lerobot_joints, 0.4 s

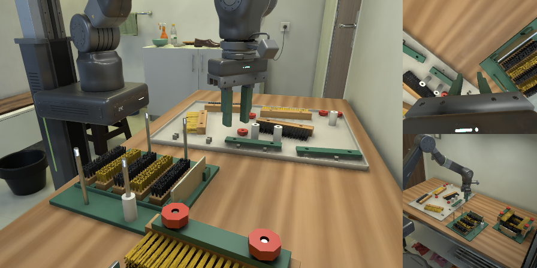R joints 20 52 70 0 58 21, 587 -267 113, 0 0 -100, -66 -75 0, 33. Torso joints 434. Base. Camera 693 -799 301, -30 88 -38, 95 32 -1
{"j1.pos": 20.5, "j2.pos": 51.7, "j3.pos": 70.2, "j4.pos": -0.2, "j5.pos": 58.1, "j6.pos": 21.1, "grip.pos": 30, "t1.pos": 434.5, "forward.pos": 0.0, "left.pos": 0.0, "turn_left.pos": 0.0}

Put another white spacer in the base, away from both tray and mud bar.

{"j1.pos": 11.2, "j2.pos": 54.0, "j3.pos": 68.9, "j4.pos": 0.0, "j5.pos": 57.0, "j6.pos": 25.6, "grip.pos": 31, "t1.pos": 434.5, "forward.pos": 0.0, "left.pos": 0.0, "turn_left.pos": 0.0}
